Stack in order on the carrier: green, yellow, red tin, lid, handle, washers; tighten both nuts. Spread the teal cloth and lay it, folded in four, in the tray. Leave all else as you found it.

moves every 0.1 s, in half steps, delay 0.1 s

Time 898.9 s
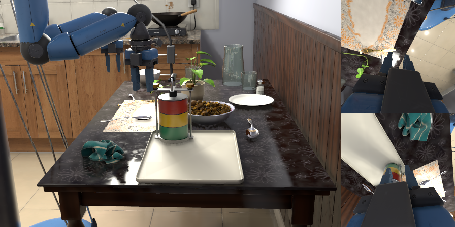C517 R477579577500600500409500542037e401540562 L438586696500600500400500490032e366540663

B460494474
B451493469
B444493465
B439493461
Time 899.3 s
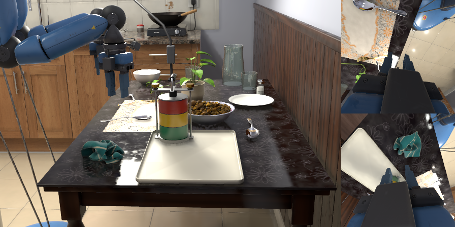C517 R456579559500600500413500549037e382540552 L428586681500600500400500499032e355540656

B437493459
B435492458
B435492458
B437492459
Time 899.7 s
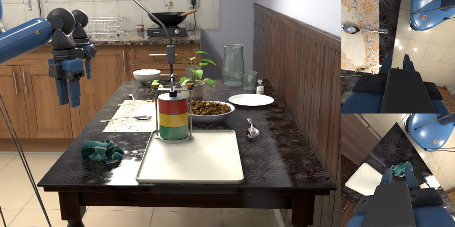C517 R423579537500600500420500560037e349540540 L410586662500600500401500511032e336540646

B440493461
B445493464
B453494469
B462495475
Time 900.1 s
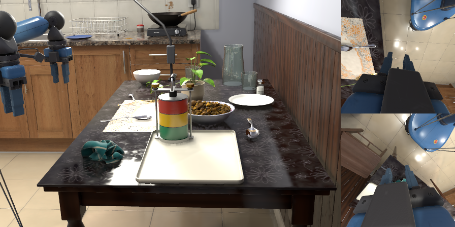C517 R390578521501600500427500569037e317540532 L392586646501600500403501523032e316540639

B471496481
B481497487
B491498494
B500499499
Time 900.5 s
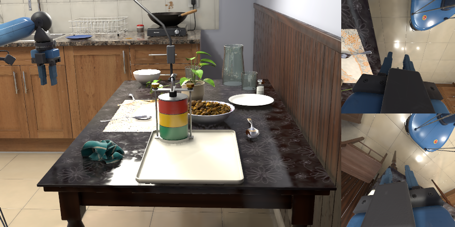C517 R375578515501600500431500572037e300540529 L384586640501600500404501528032e306540636

B507500501
B513500500
B518500500
B523500500
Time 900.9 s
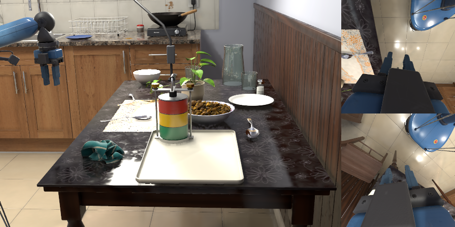C517 R379578515500600500431500572037e302540529 L388586640501600500404501528032e308540636

B528500500
B532500500
B535500501
B537500501
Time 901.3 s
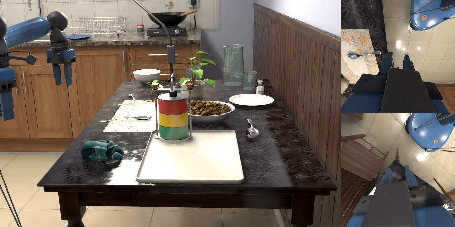C517 R392579514500600500431500572037e314540528 L401586639501600500404501528032e320540635

B539500500
B540500500
B539500500
B538500500
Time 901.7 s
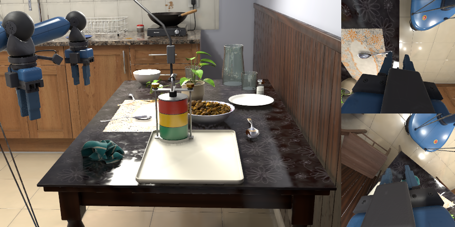C517 R410579513500600500431500572037e331540527 L418586638500600500404500528032e337540634

B537500500
B535500500
B531500500
B528500500
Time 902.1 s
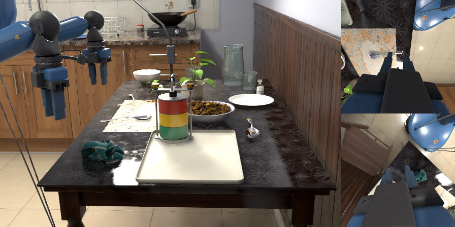C517 R426579512500600500431500572037e347540526 L434586637500600500404500528032e353540633

B523500500
B518500500
B512500501
B507500500
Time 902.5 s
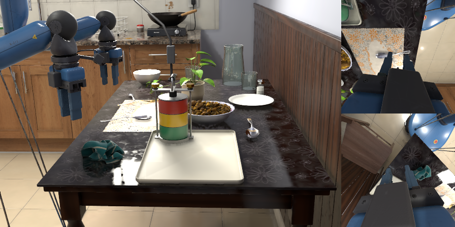C517 R435579511500600500431500572037e358540525 L444586636500600500404500528032e364540632

hold
hold
hold
hold
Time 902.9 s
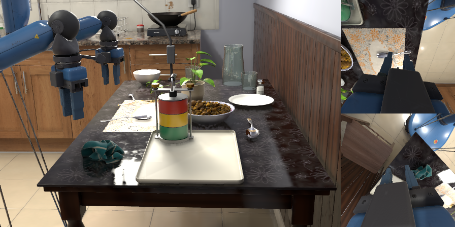C517 R436579511500600500431500572037e360540525 L444586636500600500404500528032e365540632

hold
hold
R500496500 L500496500
R500486500e500486500 L500486500e500486500
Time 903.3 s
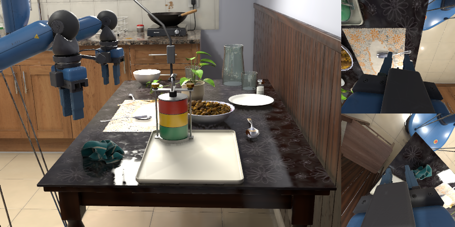C517 R436579511500600500431500572037e360540525 L444586636500600500404500528032e365540632

R500474500e500472500 L500474500e500472500
R500472500e500470500 L500474500e500470500
R498484501e498484501 L498484501e500484500
hold
